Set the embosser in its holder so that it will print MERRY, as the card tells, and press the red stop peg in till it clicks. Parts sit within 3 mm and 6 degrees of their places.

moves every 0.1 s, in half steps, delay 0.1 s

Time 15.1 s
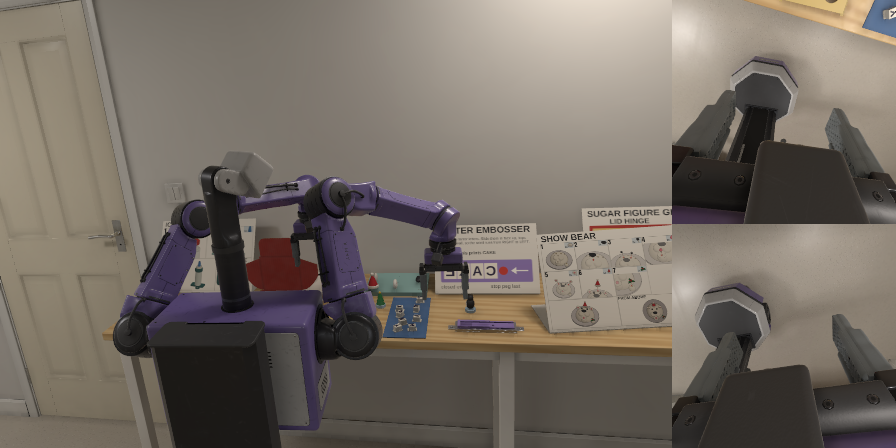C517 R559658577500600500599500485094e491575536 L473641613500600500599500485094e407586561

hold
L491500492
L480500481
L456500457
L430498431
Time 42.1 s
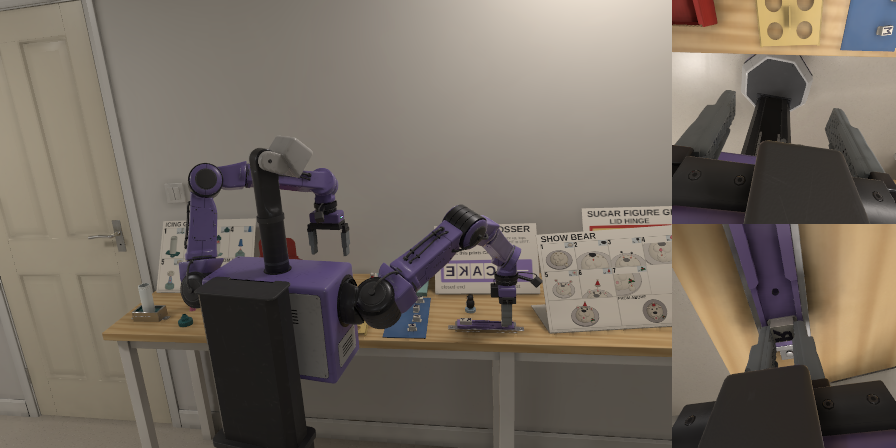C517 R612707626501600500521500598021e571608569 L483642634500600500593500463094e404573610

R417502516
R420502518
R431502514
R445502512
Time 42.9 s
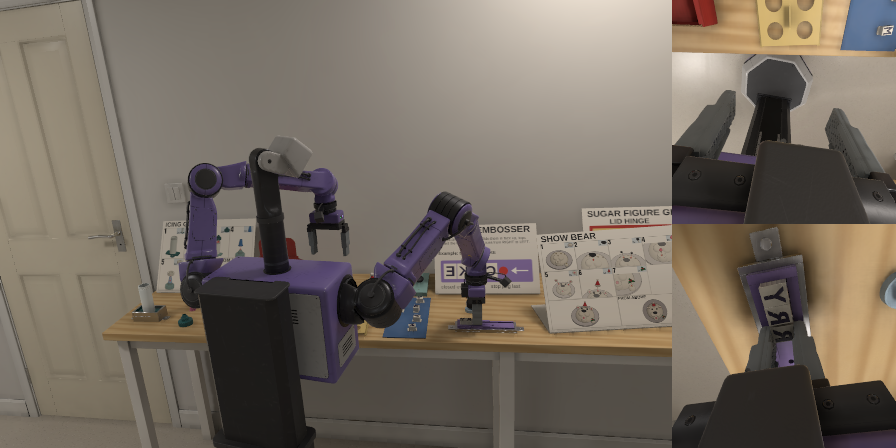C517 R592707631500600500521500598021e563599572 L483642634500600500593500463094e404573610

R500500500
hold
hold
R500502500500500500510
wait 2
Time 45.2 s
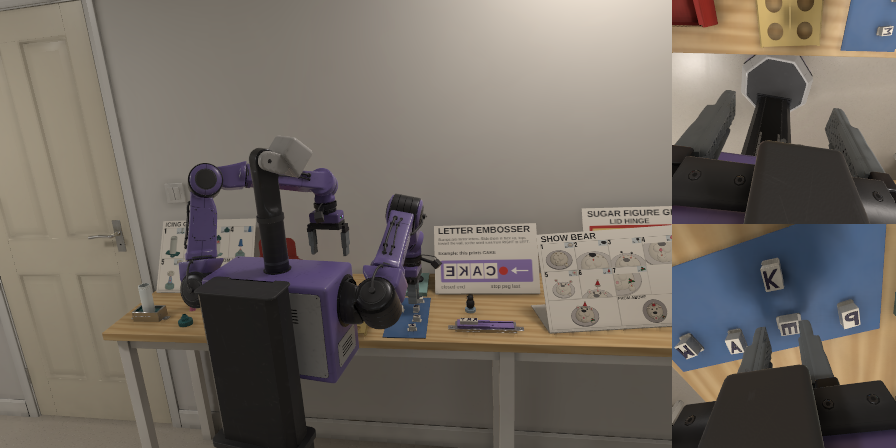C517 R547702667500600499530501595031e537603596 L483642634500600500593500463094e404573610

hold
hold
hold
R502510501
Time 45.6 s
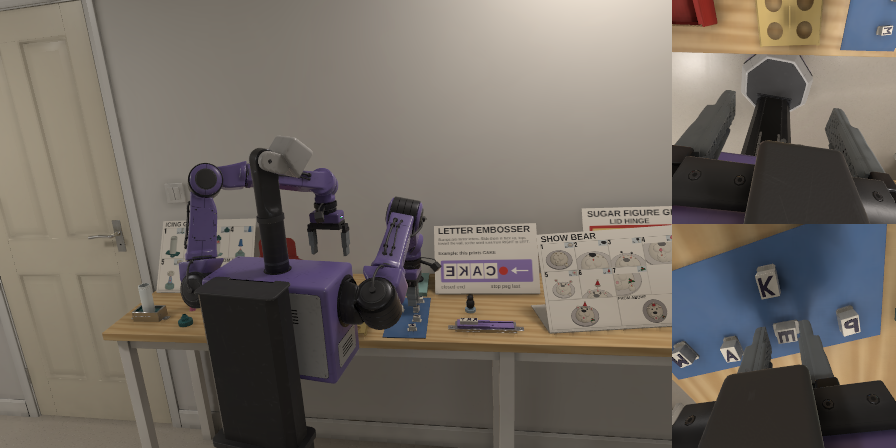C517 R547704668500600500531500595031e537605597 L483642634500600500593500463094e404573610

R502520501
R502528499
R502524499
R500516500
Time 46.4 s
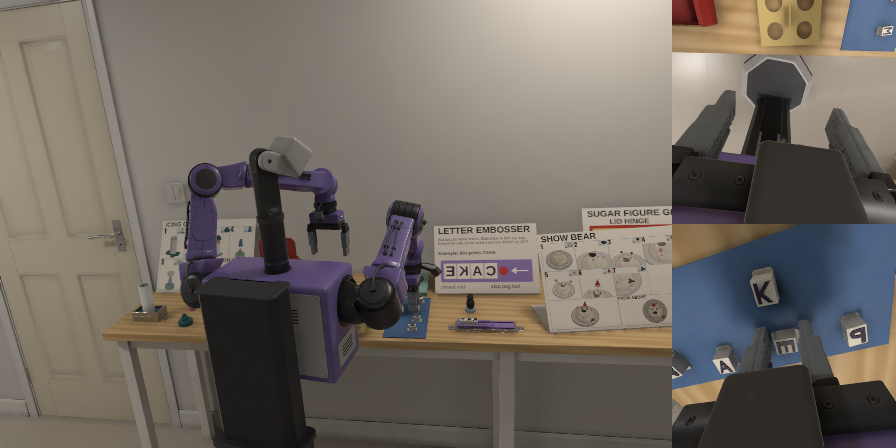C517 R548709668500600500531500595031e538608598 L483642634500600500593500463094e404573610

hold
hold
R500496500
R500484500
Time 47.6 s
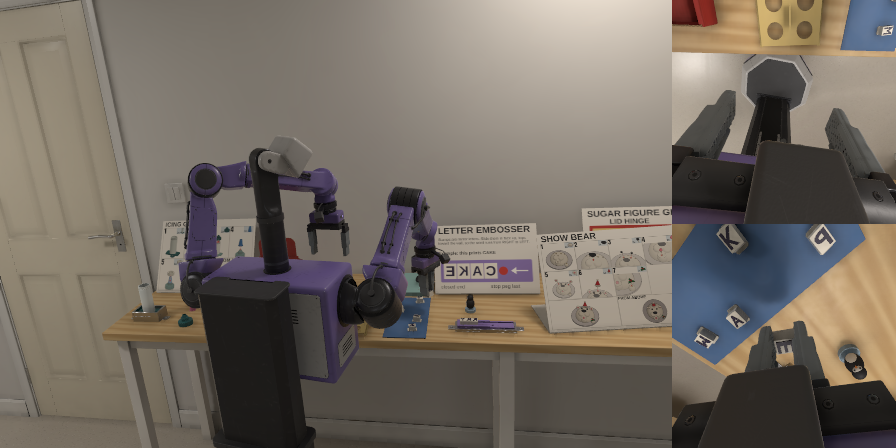C517 R561692660500600501575499566021e538597590 L483642634500600500593500463094e404573610

R605478438498624501500
R605486440498624501500
R605492438500624500500
R607496437499624498500
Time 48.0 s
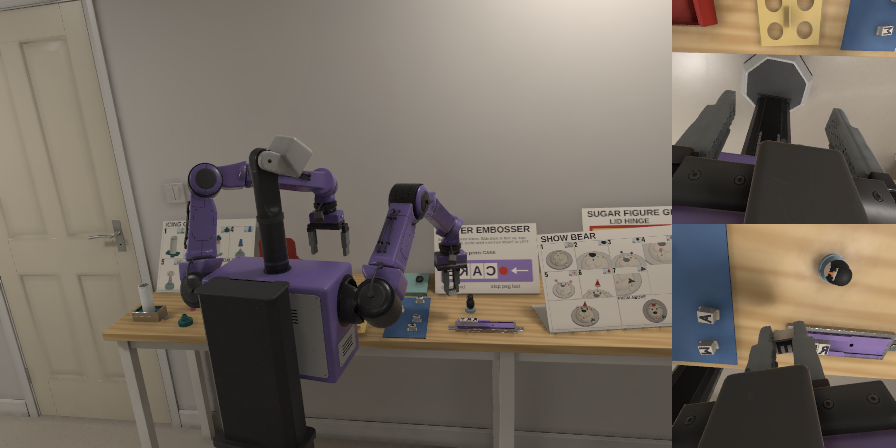C517 R579688649499600500600501498021e540593587 L483642634500600500593500463094e404573610

R607500437499624498500
R609506438499624498500
R609512438499624498500
R611518438500624500500
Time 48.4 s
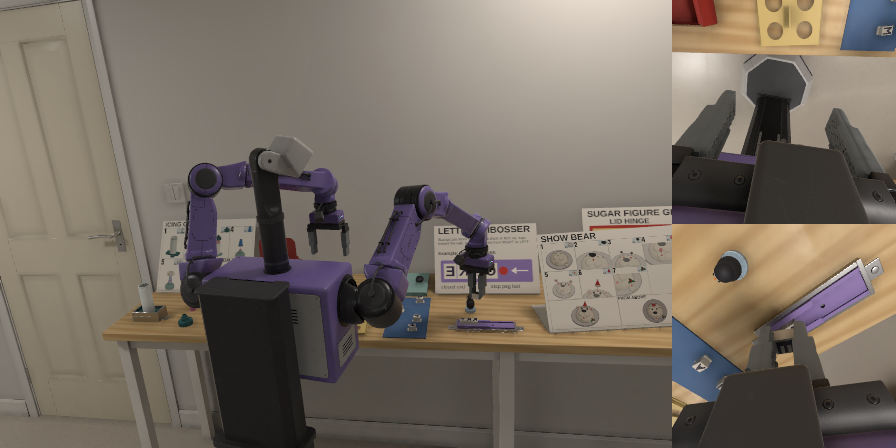C517 R597688638500600500572500431021e544595586 L483642634500600500593500463094e403573610

R611524438500622500500
R611538440499618498500
R604552444499608498500
R577562458499580498500
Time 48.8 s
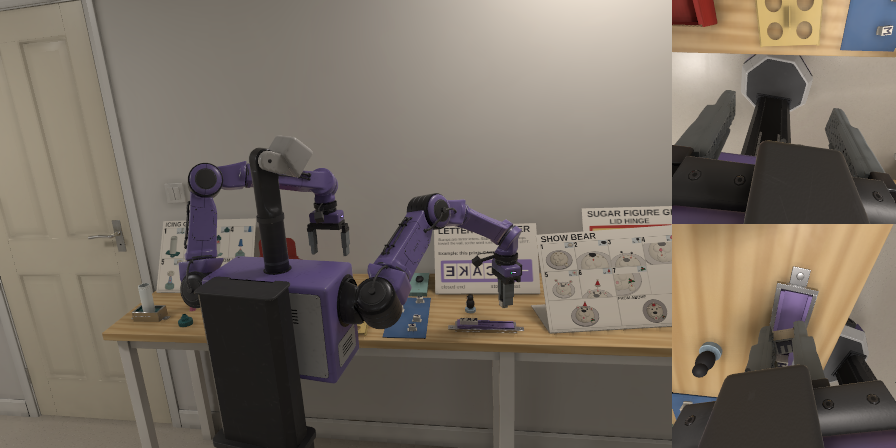C517 R616693628499600500509500400021e552602586 L483641634500600500593500463094e403573610

R545564476501548498500
R519558492501520498500
R504546499
R500528500
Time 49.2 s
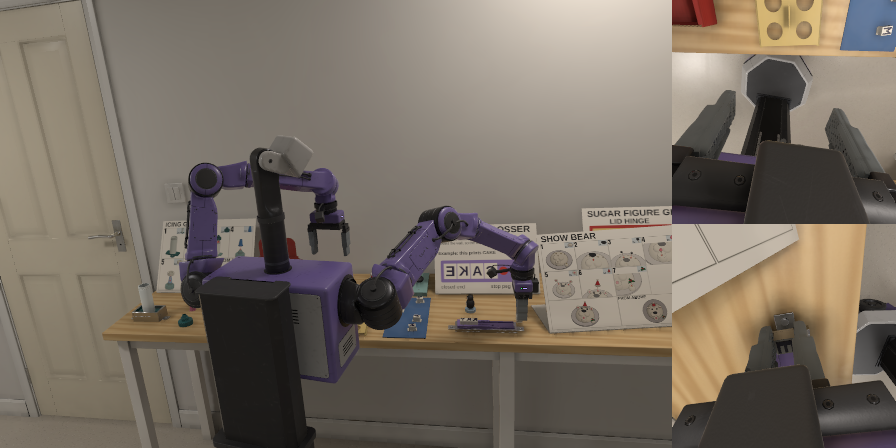C517 R625704624500600500479500402021e559611587 L483642634500600500593500463094e403573610

R498514501500500500500
hold
hold
hold
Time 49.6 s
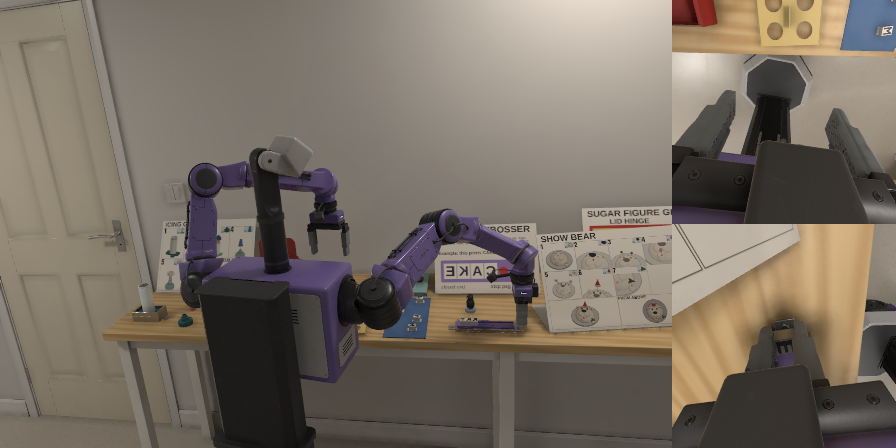C517 R624707624500600500479500402021e559613587 L483642634500600500593500463094e404573610

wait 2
R490498501
R478498504
R462500507e471482515
R451502510
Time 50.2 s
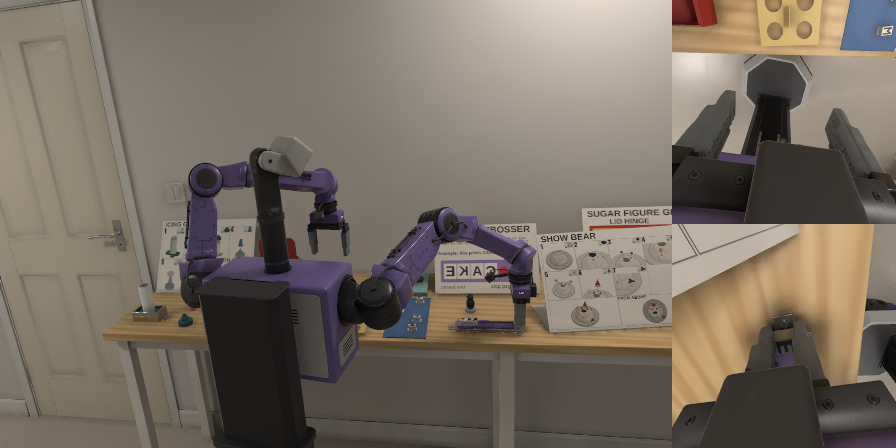C517 R623706624500600500479500402021e558612588 L483642634500600500593500463094e404573610

R435504513
R422502517
R410502519
R408500519
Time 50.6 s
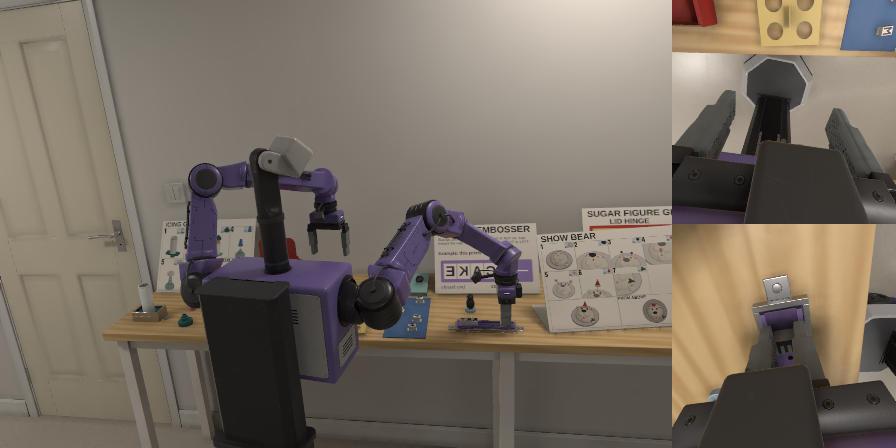C517 R611707627500600500479500402021e551608591 L483642634500600500593500463094e404573610

R419500516
R437500512
R461500509
R478500504
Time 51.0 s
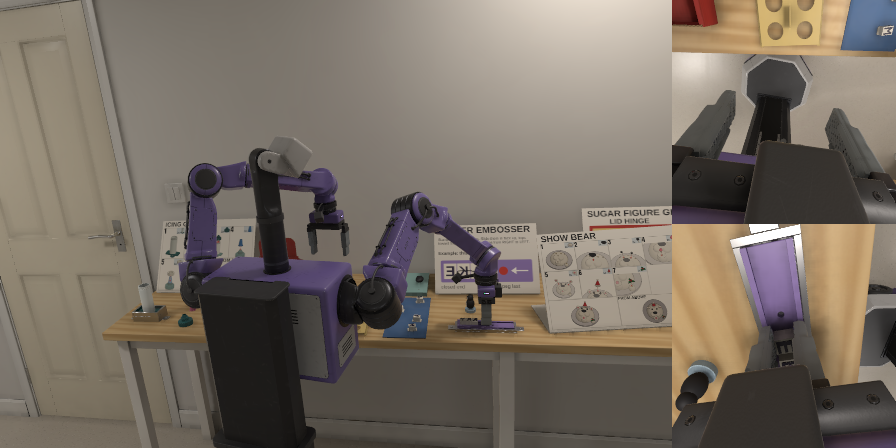C517 R598707629500600500479500402021e542602593 L483642634500600500593500463094e404573610

hold
hold
hold
R498500501500500500510
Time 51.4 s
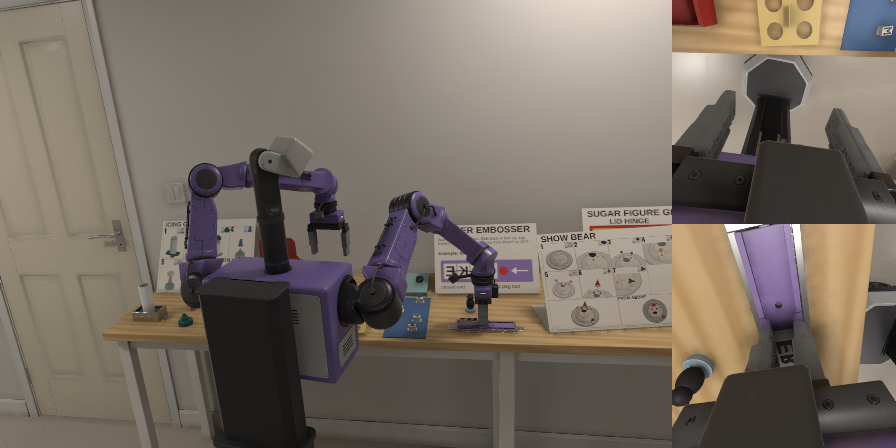C517 R596707630500600500479500402021e541601593 L483642634500600500593500463094e404573610

hold
hold
hold
R500496500
R500484500
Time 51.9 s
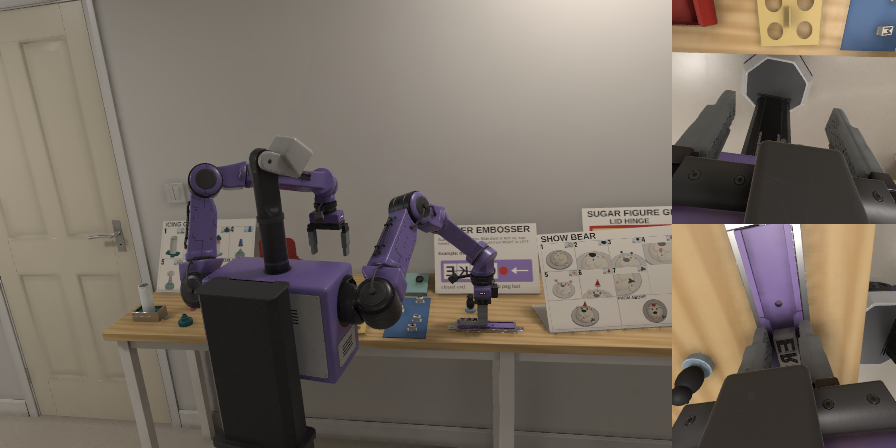C517 R596707630500600500479500402031e540601593 L483642634500600500593500463094e404573610

R496466501500496500500
R471450502500476500500
R440442503500450500500
R403448504500416500500
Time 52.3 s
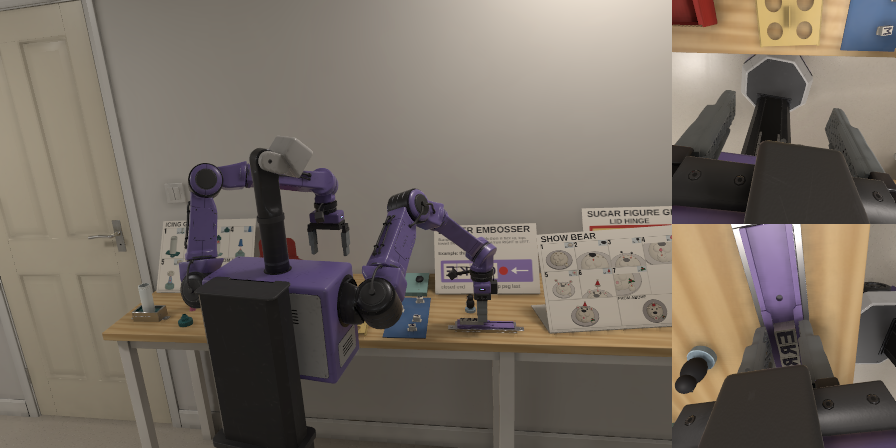C517 R595703630500600500482500402031e539599592 L483642634500600500593500463094e404573610

R378460505500394500500
R364476507498378501500e440444466
R362490507498374501500e447454468
R362502507499372502500e458464471
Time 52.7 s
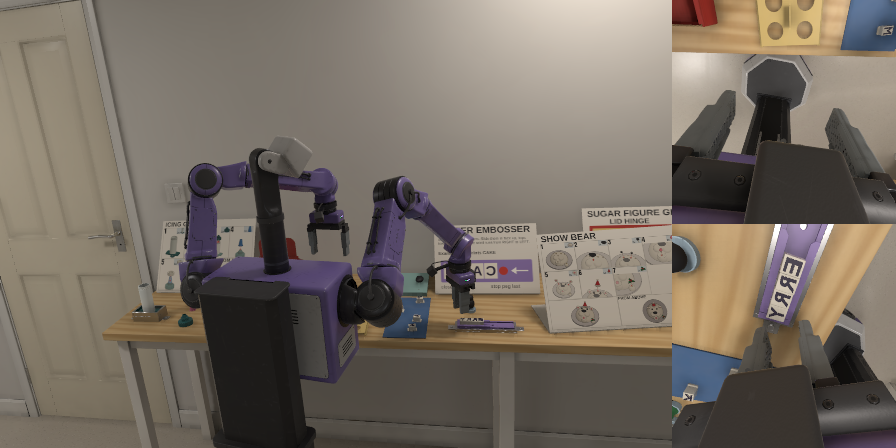C517 R577695631501600501537500407031e529588586 L483641634500600500593500463094e404573610

R362512507499374502500
R364524507499378502500
R375536506498390501500
R407544505501422502500
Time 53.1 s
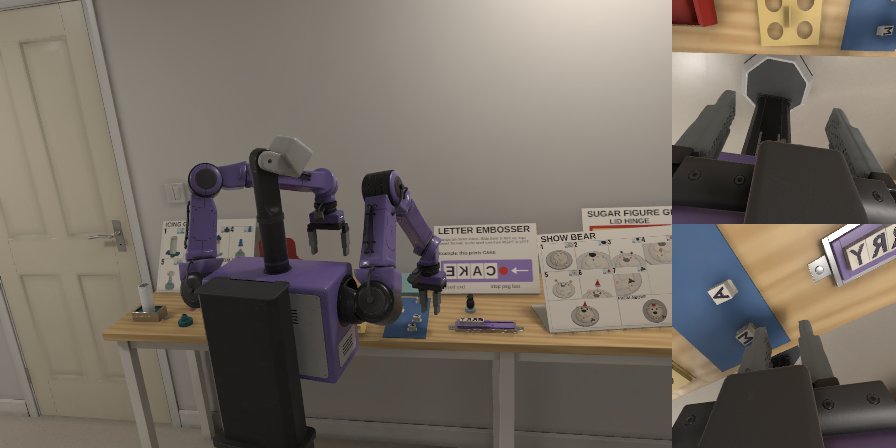C517 R554696632501600500590500457031e522582581 L483642634500600500593500463094e404573610

R447544503501454502500
R480532502
R496518499
hold
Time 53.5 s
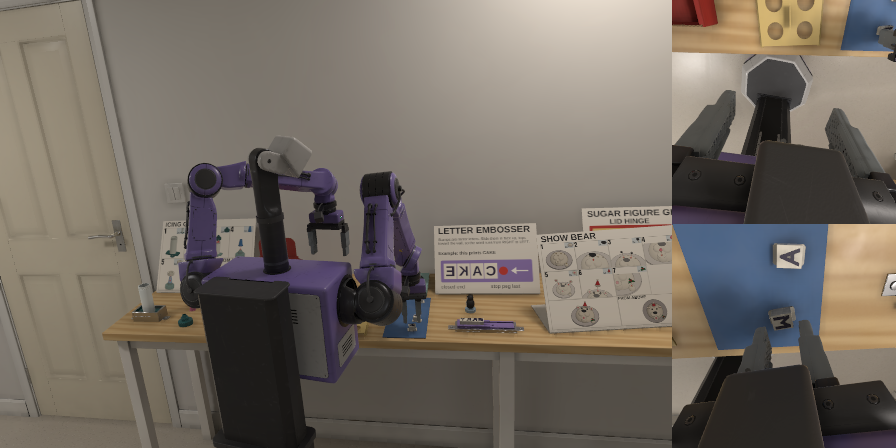C517 R541704633500600500600500493031e522584583 L483642634500600500593500463094e404573610

hold
hold
R498510501
R498520501
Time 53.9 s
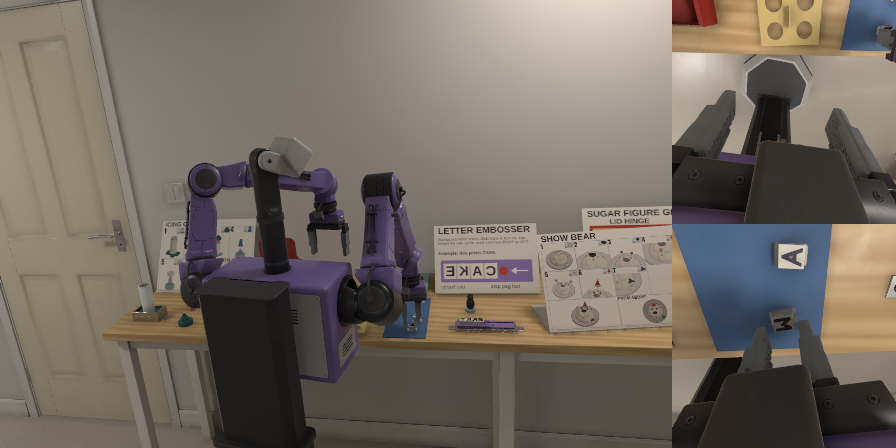C517 R541704633500600500600500493031e522584584 L483641634500600500593500463094e404573610

R500526500
R500522500
R500514500
R500508500500500500469
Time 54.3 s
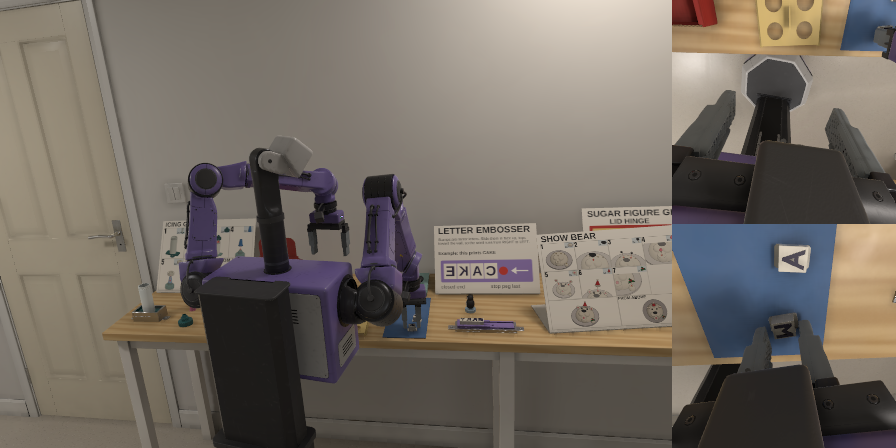C517 R541708633500600500600500492031e523586586 L483642634500600500593500463094e404573610

hold
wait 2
R500498500
R500484500
R502468499
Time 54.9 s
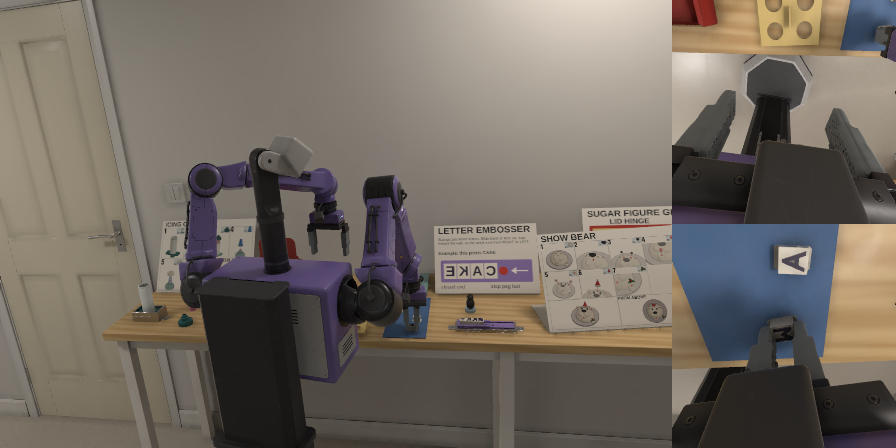C517 R541709633500600500600500492021e523587586 L483642634500600500593500463094e404573610

R510448499500494500500
R526438496500486500500
R565438493500466500500
R603446490500448500500
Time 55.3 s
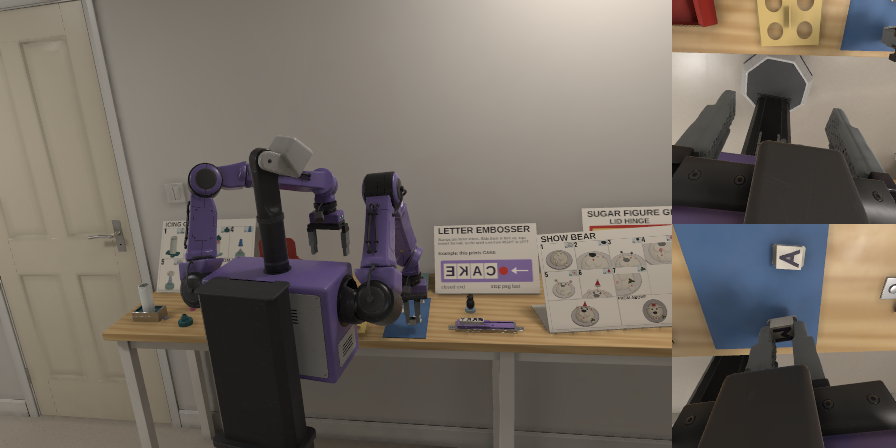C517 R543702633500600500600500495021e523583582 L483642634500600500593500463094e404573610

R636460489500432500500
R652472486500424500500
R656486485499422498500
R656494483499422498500
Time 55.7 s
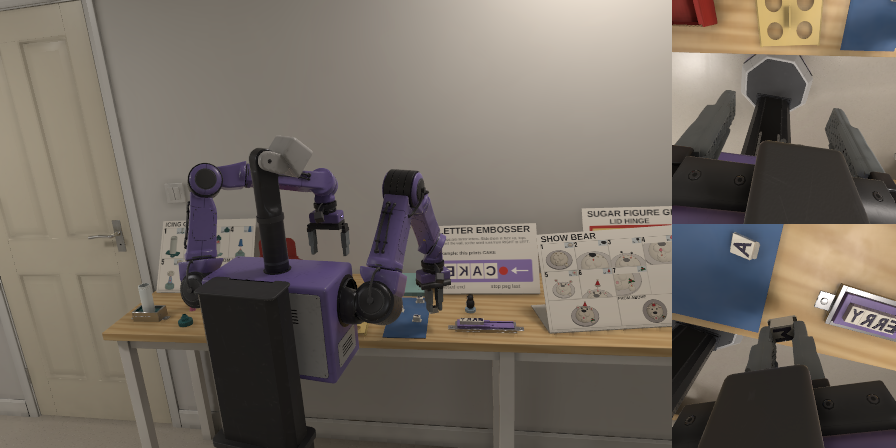C517 R563693631499600501595501531021e538582574 L483642634500600500593500463094e403573610

R655504481499422498500
R657510481499424498500
R657516481499424498500
R658520482501426498500
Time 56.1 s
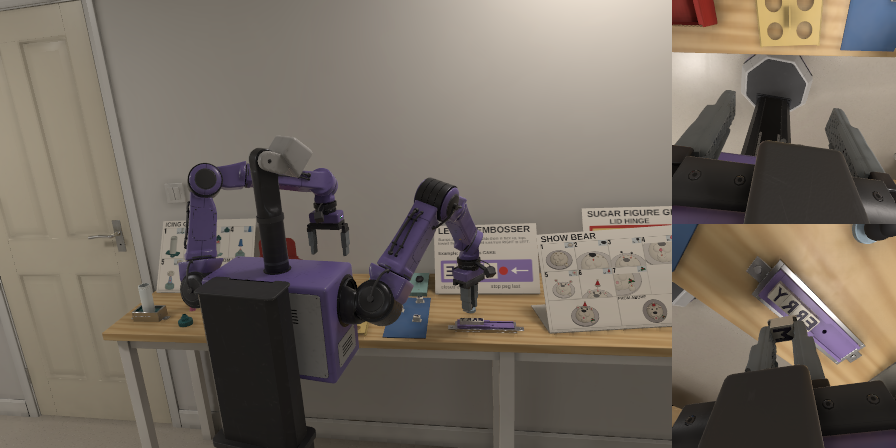C517 R589693628499600500571501570021e557590568 L483642634500600500593500463094e403573610

R650526485502426499500
R639530484502432499500
R607538487501448498500
R570542490501468498500
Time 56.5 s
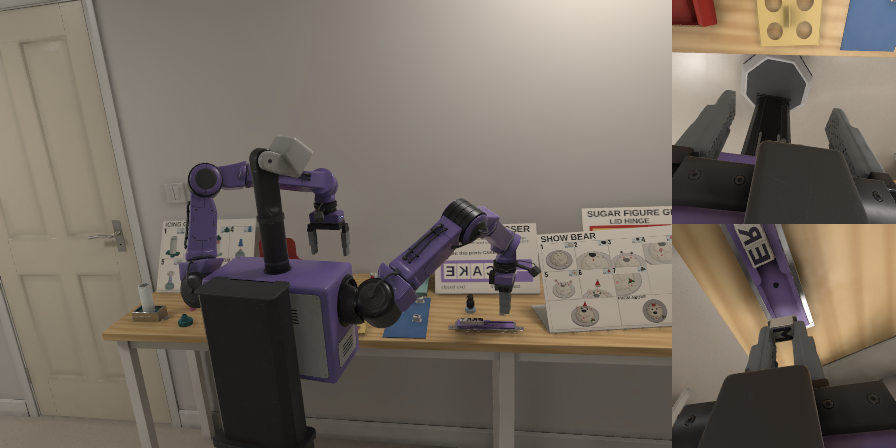C517 R615697625499600500535501594021e571605565 L483642634500600500593500463094e403573610

R532544497501484498500
R511538501
R501526504
hold
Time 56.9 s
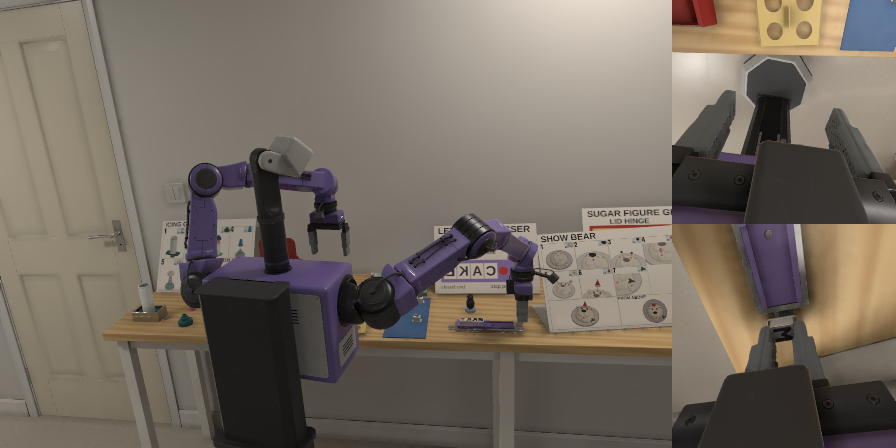C517 R625705623500600500521500598021e575614566 L483642634500600500593500463094e403573610

R499504502
hold
hold
hold
R488500503
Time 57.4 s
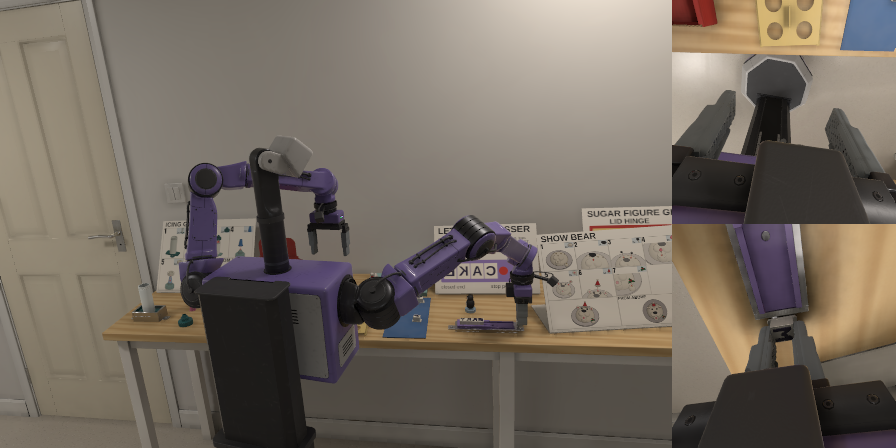C517 R624706624500600500521500598021e575615566 L483642634500600500593500463094e404573610

R478500504
R463500509
R455500509
R441502513
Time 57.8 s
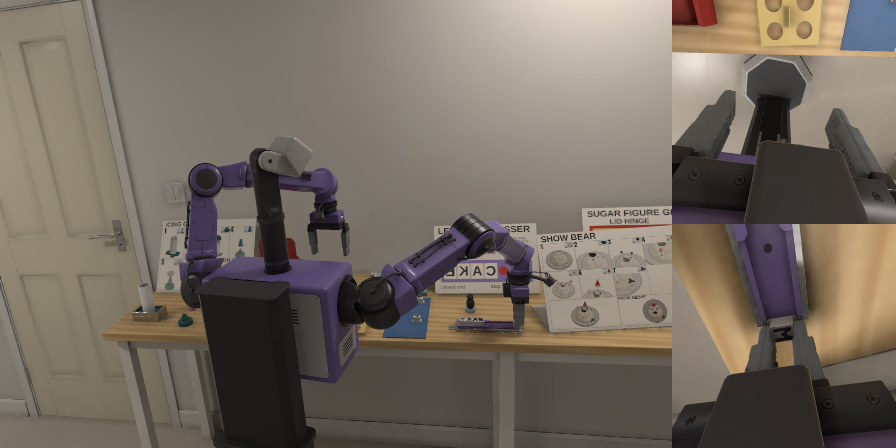C517 R622707624500600500521500598021e574613566 L483642634500600500593500463094e404573610

R433502514
R427502515
R425502516
R435502513
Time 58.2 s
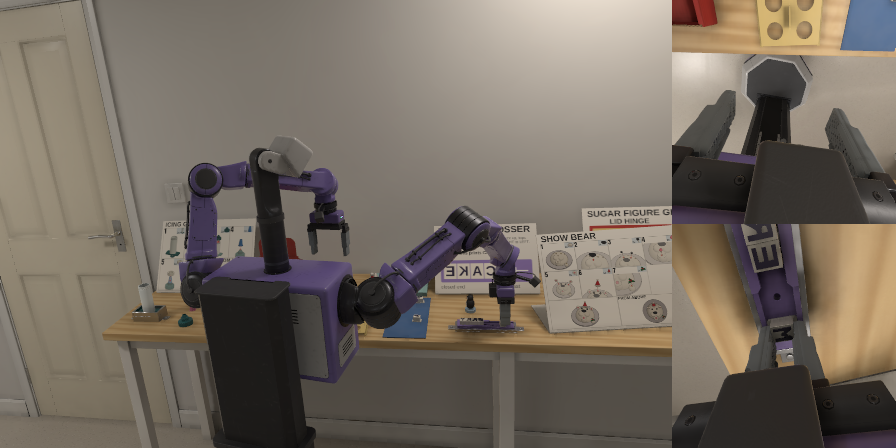C517 R611707627500600500521500598021e572608567 L483642634500600500593500463094e404573610

R450502508
R468502505
R482502503
hold
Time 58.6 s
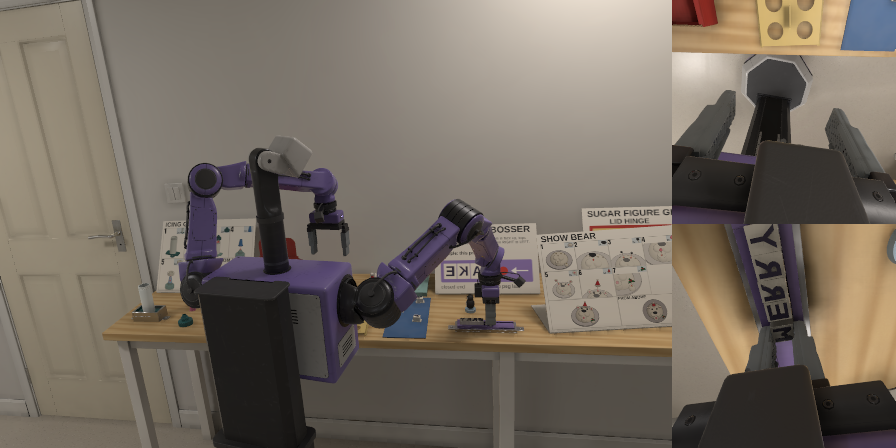C517 R601707629500600500521500598021e569604568 L483642634500600500593500463094e404573610

R496502501
hold
hold
R498502501500500500510
hold
